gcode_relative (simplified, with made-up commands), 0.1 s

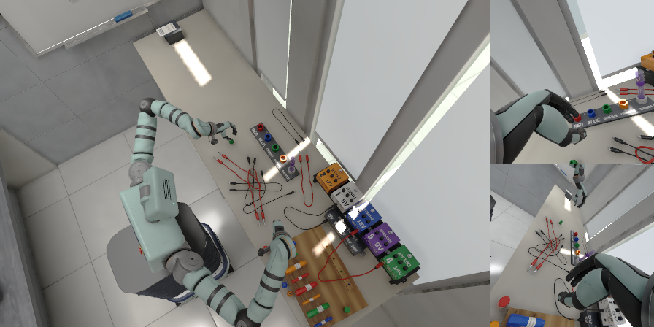R 480 -300 243, 0 0 -100, 49 87 0, 20, tips 13 23 104, 18 55 105, 3 56 105. L 549 184 242, 23 -29 -93, -93 -35 -12, 20, tips 13 -23 104, 18 -56 105, 3 -55 105. Base. Camera 315 -536 1509, 15 40 -90, 86 -51 -8

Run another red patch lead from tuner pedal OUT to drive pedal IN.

T1 G91 G1 X0.0 Y0.0 Z0.0 A0.0 B0.0 C0.0 S20.5
T2 G91 G1 X-10.4 Y8.7 Z-7.3 A3.1 B2.8 C0.4 S20.5
